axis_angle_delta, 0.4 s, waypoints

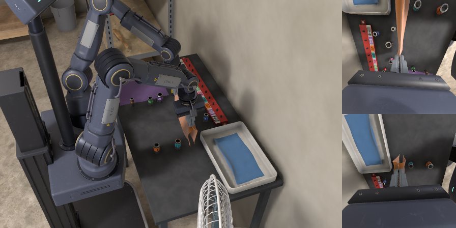R 443 -143 188, 12 0 -99, -99 5 -12, 2. L 450 52 187, 11 -1 -99, -99 5 -11, 2. Base. Camera 44 -1061 1225, 23 67 -70, 94 -33 0

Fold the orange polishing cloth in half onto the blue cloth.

right position: 4.4 -4.9 -0.1; rotation: -0.05 -0.99 0.13 3.9; gripper: 0.0
left position: 4.3 -4.8 -0.1; rotation: -0.04 -0.97 0.23 4.0; gripper: 0.0
base: 0.0 0.0 0.0
